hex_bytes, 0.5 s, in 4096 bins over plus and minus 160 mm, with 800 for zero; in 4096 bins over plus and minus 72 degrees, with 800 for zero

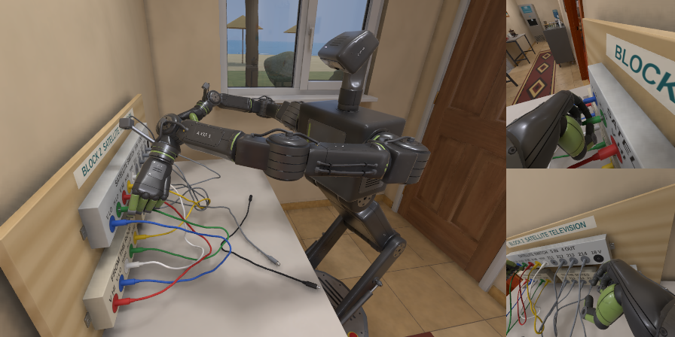R -251 334 932, 12 58 -81, -99 1 -14, 10, tips 17 29 106, 18 65 108, 6 44 74, -10 40 66, -21 39 59. L -277 371 489, -48 87 -10, -22 0 98, 0, tips 15 -37 105, 18 -58 108, 6 -45 63, -10 -43 56, -22 -42 51. Base. Camera 574, 1 45 89, 100 -3 0

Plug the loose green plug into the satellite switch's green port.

8027F27F9800800800E4C80080080080080080080080080080080080080080080086382282D8028087F8FFF8008008008008008008008007F2800800800800800800800800800
